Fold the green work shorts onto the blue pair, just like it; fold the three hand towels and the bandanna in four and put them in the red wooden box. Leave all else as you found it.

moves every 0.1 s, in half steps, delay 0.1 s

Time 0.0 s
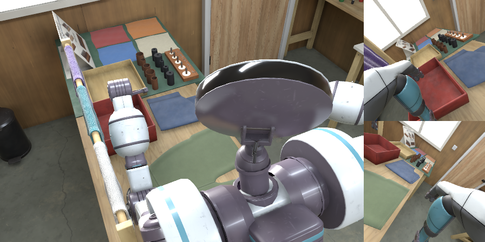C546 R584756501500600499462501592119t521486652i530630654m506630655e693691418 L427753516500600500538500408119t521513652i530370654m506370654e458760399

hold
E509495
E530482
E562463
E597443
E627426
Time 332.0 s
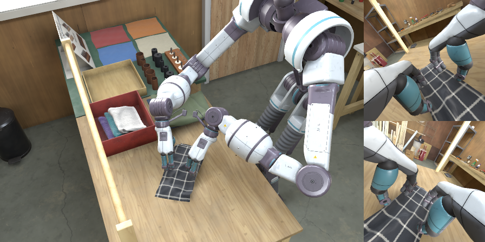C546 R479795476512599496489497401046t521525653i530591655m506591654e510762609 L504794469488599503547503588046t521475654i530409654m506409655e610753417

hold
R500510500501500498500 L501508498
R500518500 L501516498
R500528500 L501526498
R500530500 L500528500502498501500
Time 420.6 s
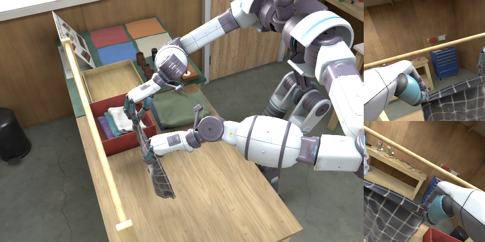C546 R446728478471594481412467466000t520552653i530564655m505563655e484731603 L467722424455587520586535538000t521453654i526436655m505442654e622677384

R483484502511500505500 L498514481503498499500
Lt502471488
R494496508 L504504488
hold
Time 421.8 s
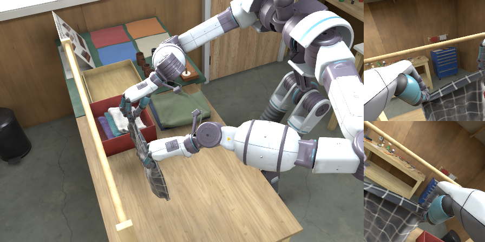C546 R444725477468594487413466464000t520552653i530564655m505563655e482728601 L466724423455587522585534540000t523453654i526436655m505442653e621678384

hold
hold
hold
hold
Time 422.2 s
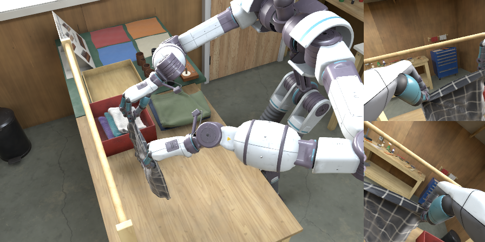C546 R444725477468594487413466464000t520552653i530564655m505563655e482728601 L466724423455587522585534540000t523453654i526436655m505442653e621678384

hold
hold
hold
hold
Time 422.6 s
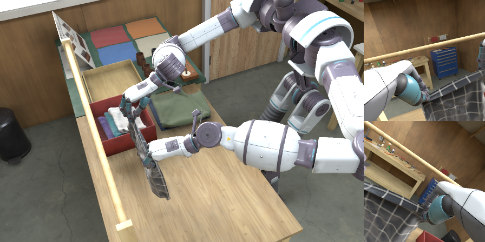C546 R444725477468594487413466464000t520552653i530564655m505563655e482728601 L466724423455587522585534540000t523453654i526436655m505442653e621678384

hold
hold
hold
hold
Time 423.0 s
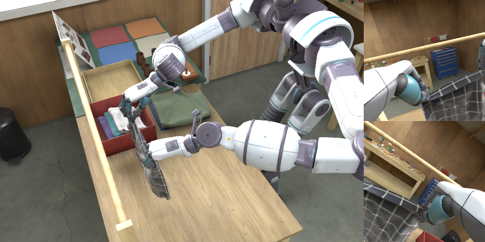C546 R444725477468594487413466464000t520552653i530564655m505563655e482728601 L466724423455587522585534540000t523453654i526436655m505442653e621678384

hold
R497512505499500502500e501500512 L505512491496500498500
R500524504 L506524492495500497500
R502538505 L511540497492500498500
R506546505499500502500 L513546500492500498500
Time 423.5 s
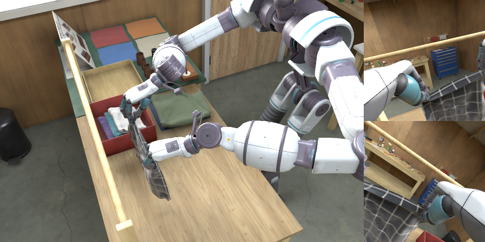C546 R444728477468594487413465464000t520552653i530564655m505563655e483729602 L466727423455587521585534539000t523453654i526436655m505442653e621679384

R510550507 L517550502492498498500e504508500
R515550510498500504500 L520548501492498498500
R520546513 L527546505491498500500
R526544515498500504500e518524527 L533542506491498500500
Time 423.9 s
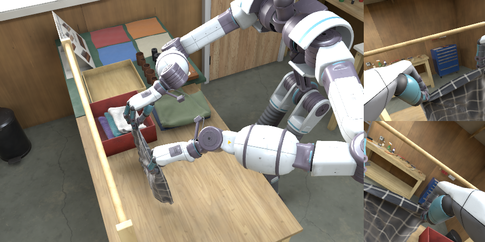C546 R446737478466593487414464464000t520552653i530564655m505563655e485734604 L468736424456588517585535539000t523453654i526436655m505442653e622681384

R532538516e515520528 L538538508493498501500
R536534518498500504500 L541534508493498501500
R536534521 L543534509
R536532521499500502500 L543532509494500499500
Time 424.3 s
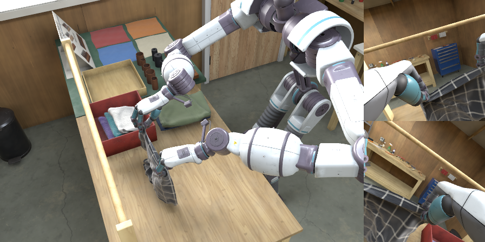C546 R452745480464592486415461464000t520552653i530564655m505563654e489738608 L475744427454588513584538538000t523453654i526436655m505442653e625684384

R537532519499500502500 L542532510493500501500
R537532519498500504500e519522525 L542534510493498501500
R537534519e518520527 L543536509493498501500
R535534520499500502500e519520525 L541536508494498499500
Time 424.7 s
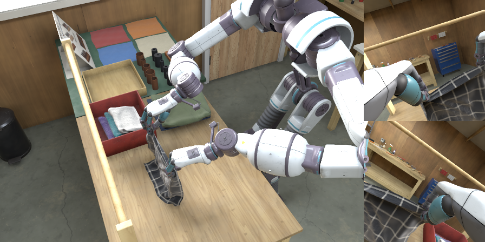C546 R461751484462591485416459465000t520552653i530564655m505563654e493744614 L484751430453588509583540538000t523453654i526436655m505442653e631686385

R535538520499500502500e521522524 L540536509493498501500
R535538520498500504500e523522525 L538536508493498501500
R535536520e523522525 L538538508493498501500
R536536518498500504500e522522523 L539536507
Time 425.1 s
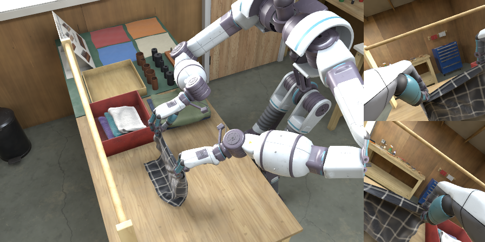C546 R468759487460590484417457465000t520552654i530564655m505563654e497749618 L491757433452588506582542537000t523453654i526436655m505442653e634688385

R535538520e522520523 L541538508493498501500
R535538520498500504500e524520524 L541538508
R535536520e524518524 L538536508493498501500
R535538520498500504500e525520522 L538538508493498501500
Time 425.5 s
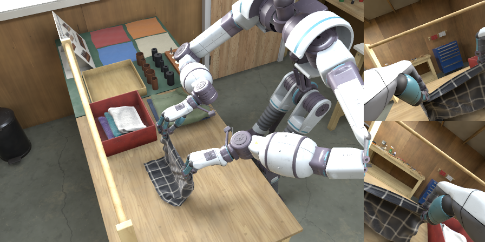C546 R476766490458589483418455466000t520551654i530564655m505563654e502753621 L498765436451587503582544537000t523453654i526436655m505442653e637689386

R533536519e523518521 L541536508493498501500
R533536519498502504500e525518522 L541538508493498501500
R534534517 L541536508
R535536520499500502500 L541538508494498499500
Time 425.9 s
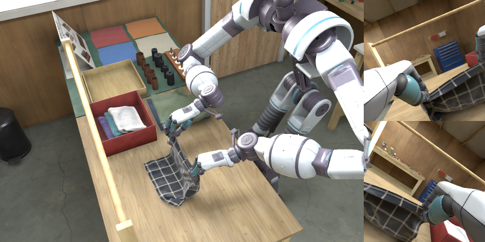C546 R483772493456588482419453466000t520551654i530564655m505563654e507757624 L505772440450587500580547537000t523453654i526436655m505442653e639692386

R535538520499500502500 L539536507493498501500
R533536519498500504500 L538536508493498501500
R531536518e521514520 L541536508494498499500
R533536519499500502500e519510521 L541536508494498499500
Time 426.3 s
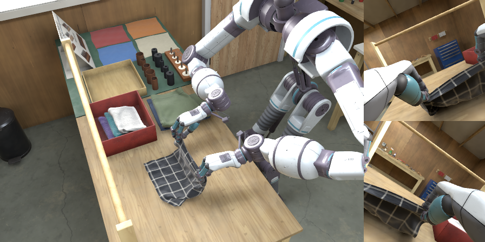C546 R490779496455587481420451467000t520551654i530564655m505563654e512760628 L512779443449586497580548536000t523453654i526436655m505442653e640694387

R533536519499500502500 L541536508493498501500
R533534519499500502500 L541536508493498501500
R533536519499500502500 L541536508494498499500
R533534519498500504500 L543536509494498499500e501510503
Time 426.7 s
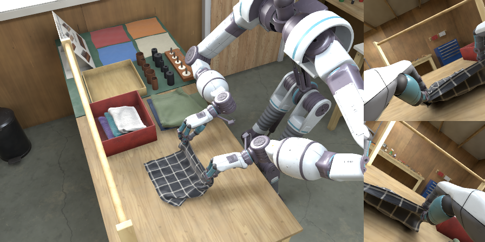C546 R497786498454586481420450467000t520551654i530564655m505563654e516763631 L520785446449586494579550536000t523453654i526436655m505442653e641698388

R535534520 L543534509493496501500e499512502
R533530519498500504500 L543532509493494501500
R533530519e519508516 L545532509494492499500
R533530519500500504500e517508515 L545530509493492501500
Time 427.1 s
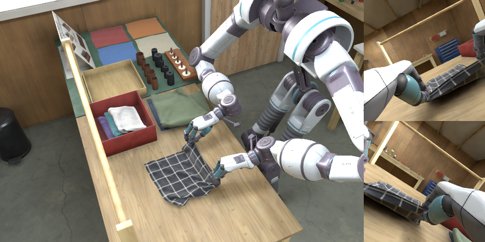C546 R504793501452585480421448468000t520551654i530564655m505563654e521766633 L528792449448585490577552537000t523453654i526436655m505442653e640701389

R529526517e517506515 L542528510493492501500
R527524518499500502500e520508515 L538524508491492500500
R520518515499500502500e515504514 L531518505494492499500
R514514512499500502500e510504512 L524516501
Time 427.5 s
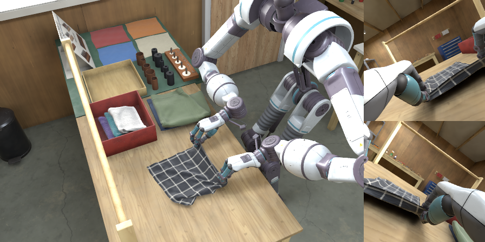C546 R510797504450584479422446468000t520551654i530564655m505563654e525768635 L535796452448584485575554539000t523453654i526436655m505442653e639707390

R506506510 L513508496
L508504493496498498500
hold
hold
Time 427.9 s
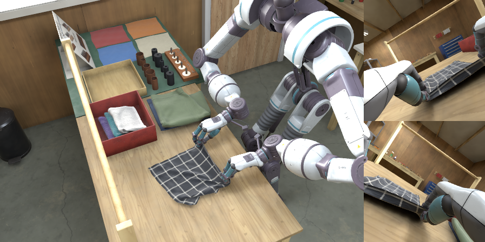C546 R512799505449584479423445468000t520551654i530564655m505563654e525768636 L537798453448584484574554541000t523453654i526436655m505442653e639708390

R497500505501502498500t504527489m501490496 L505502494t502472489
R500500504502502496500t503515493i499494496m501499498 L507502495t501483493i503511496m501497499
R502500505t502492499i499511500m500516501 L509502496t499505499i503491500m500479503
R504500506501500498500t502481500i499521501m501523501 L509500496t498521500i503477500m500475502
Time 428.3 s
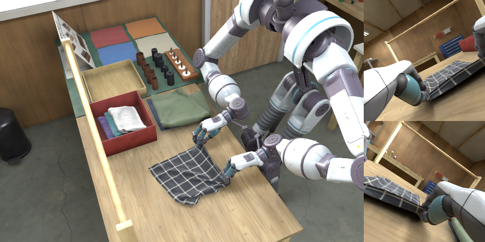C546 R512799505450584480422446468000t521551653i530566654m505564654e526768635 L538798453448584484574554541000t524453654i528435655m506440653e639708390

R504498505t500475501i500524501m501519500 L507500499t496524500i501478500m500474501
R506498501500498496500t499480500i500516500m500514499 L505498503t498517500i501483499m500487499
R506498501t500491500 L504500505t500506499m500493499
R506500501m500504500 L504500505t500501500
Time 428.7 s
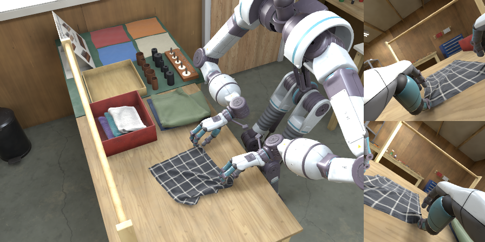C546 R513799506451585480421448468040t521528653i530589655m506587654e526768636 L539798453448584483574554540041t521474653i530412655m506412655e640708390

R506500501501500498500 L504500505i500499500
R506500501 L505498503
R504498500502500496500 L504498502t500499500
R504500500 L504500502
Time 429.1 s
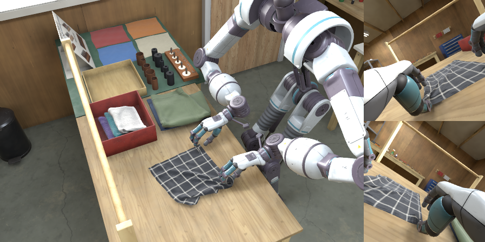C546 R514798506453586481421449467045t522526653i530591655m506590654e526769636 L540798454449584483574554540045t521475653i530409654m505410654e640708390

hold
R502500501 L502500501
hold
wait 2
R508500502 L505500503
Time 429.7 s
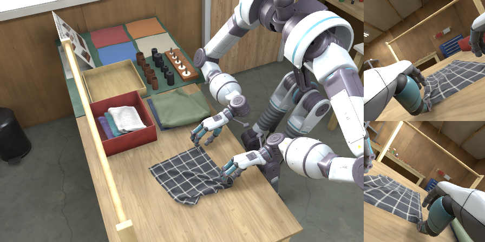C546 R515798506454587481420450467045t522526653i530591655m506590654e526769636 L540798454449584483574554540044t521474653i530409654m505410654e640708390

R517500506501500498500e503502499 L513500505499502502500
R529498510502500496500e506504501 L525498508
R532494512502502496500e511506501 L531496509499502502500
R535490511501502494500e515506501 L534492508501502503500
